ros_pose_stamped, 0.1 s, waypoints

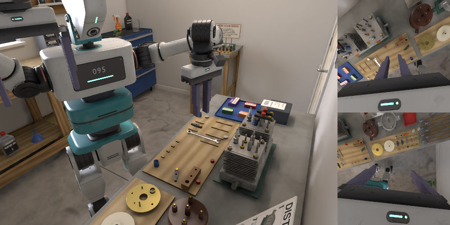R 420 -200 461, 0 0 -100, 0 -100 0, 128. L 461 232 277, 1 1 -100, 3 -100 -1, 31. Base. Camera 953 -205 652, -73 46 -50, 55 83 -5
right_pose: {position: {x: 0.4198, y: -0.2001, z: 0.4608}, orientation: {x: -1.000, y: 0.001, z: 0.000, w: 0.001}}
right_gripper: {position: 0.1280}
left_pose: {position: {x: 0.4611, y: 0.2317, z: 0.2770}, orientation: {x: -1.000, y: -0.013, z: -0.005, w: 0.005}}
left_gripper: {position: 0.0311}
base: {forward: 0.0000, left: 0.0000, turn_left: 0.000}

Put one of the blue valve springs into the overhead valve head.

right_pose: {position: {x: 0.4198, y: -0.1996, z: 0.4605}, orientation: {x: -1.000, y: 0.001, z: -0.001, w: 0.001}}
left_pose: {position: {x: 0.3936, y: 0.1511, z: 0.2023}, orientation: {x: -0.995, y: -0.104, z: 0.000, w: -0.001}}
